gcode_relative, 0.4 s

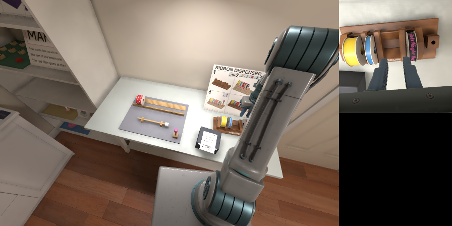R 495 -216 945, 0 0 -100, -9 -100 0, 24. Base. Camera -4 157 1568, 60 6 -80, 10 -99 0

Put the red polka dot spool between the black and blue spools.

G91 G1 X19.0 Y92.2 Z-0.3 A-0.1 B-0.1 C-0.5 S23.7
